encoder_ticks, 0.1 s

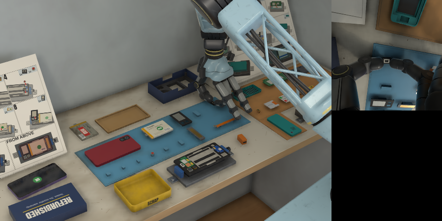R joints -12 56 -45 93 44 55 128, 733 -225 858, -7 -1 -100, -100 -5 7, 11, tips 0 -18 158, 30 122 160, 0 16 160, -30 124 157. Torso joints 496. Camera -302 940 1872, 61 -56 -56, -67 -74 1
1914,2684,1532,3101,2547,2671,3501,11,0,-18,158,30,122,160,0,16,160,-30,124,157,496

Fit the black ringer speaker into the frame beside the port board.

1913,2681,1530,3101,2544,2674,3502,11,0,-19,158,30,123,158,0,15,160,-30,121,160,496
